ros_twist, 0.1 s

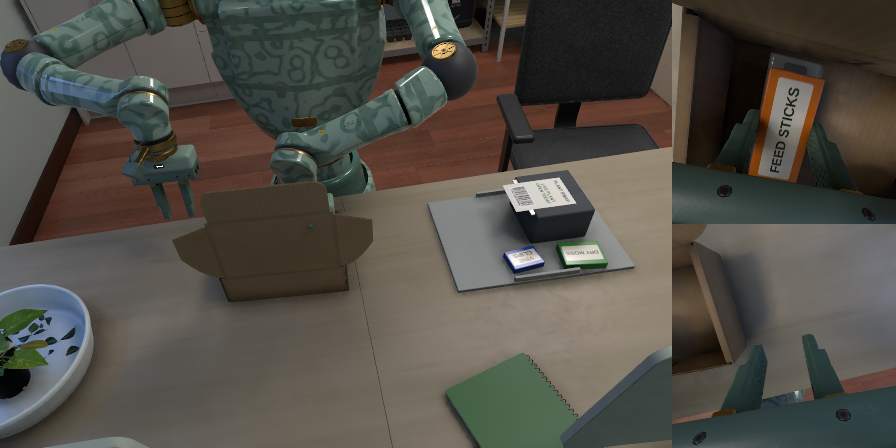R 481 -213 887, 17 1 -99, 8 -100 0, 34. L 518 24 788, 17 0 -99, 7 -100 1, 44. Base. Camera 1153 146 1510, -70 -7 -71, -1 100 -8

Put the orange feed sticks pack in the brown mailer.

right_twist: {linear: {x: 0.000, y: 0.000, z: 0.000}, angular: {x: 0.00, y: 0.00, z: 0.00}}
right_gripper: {position: 0.034}
left_twist: {linear: {x: 0.003, y: -0.001, z: -0.004}, angular: {x: 0.00, y: 0.00, z: 0.00}}
left_gripper: {position: 0.072}
cmd_vel: {linear: {x: 0.000, y: 0.000}, angular: {z: 0.00}}
